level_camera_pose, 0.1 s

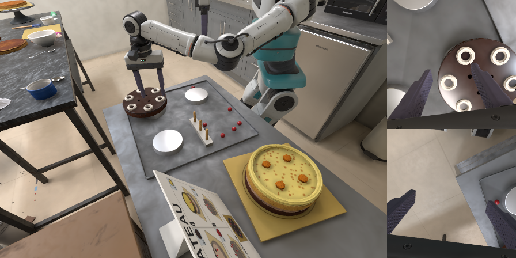R 42 327 1000, 0 100 0, -8 0 -100, 128. L -186 426 636, 1 100 0, -100 1 -4, 70. Base. Camera 545, -3 71 70, 100 5 0
R511582500500600500492500400128 L453607409501600500400501496070 B500500500

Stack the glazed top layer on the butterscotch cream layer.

L443607418500600500400500506070
